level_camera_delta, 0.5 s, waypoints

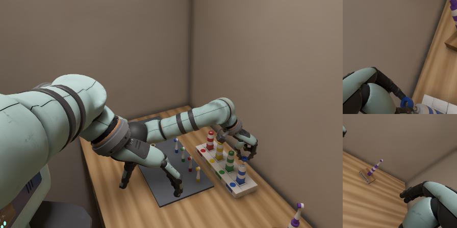R -45 381 350, 0 100 0, 99 0 -10, 81, tips 13 -10 103, 18 89 104, 3 90 105. L 241 636 709, 0 100 0, -100 0 8, 8, tips 13 -24 104, 13 -52 105, 6 -37 54. Base. Camera 1586, -1 54 84, 100 2 0

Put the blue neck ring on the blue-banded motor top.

R500500500 L500524500501500500492t501489497i501509497m500500500 B500500500
